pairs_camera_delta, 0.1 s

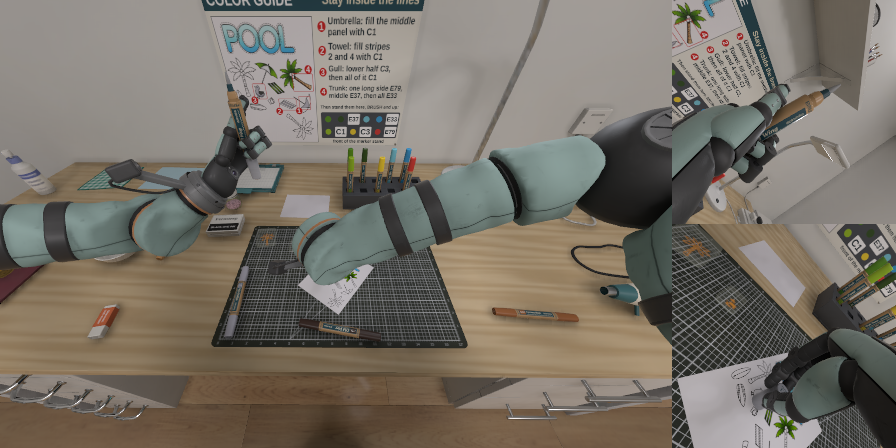R -13 90 476, 0 72 69, 9 -69 72, 4, tips 13 32 104, 20 46 105, 5 50 105. L -82 -119 296, 88 -22 -41, -11 75 -65, 0, tips 55 -81 66, 19 -38 49, 5 -37 46. Base. Head 0 23. Camera 431, 0 -72 -69

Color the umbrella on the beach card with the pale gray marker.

R: position x=+0 y=-1 z=-1 grip=-4 thumb thumb_x=+1 thumb_y=+11 thumb_z=-4 index index_x=-1 index_y=-5 index_z=-2 middle middle_x=+0 middle_y=-6 middle_z=-3 | L: position x=+0 y=+0 z=+1 thumb thumb_x=-1 thumb_y=+0 thumb_z=+0 index index_x=+0 index_y=-3 index_z=-3 middle middle_x=+0 middle_y=-5 middle_z=-3 | base forward=+0 left=+0 turn_left=+0.0
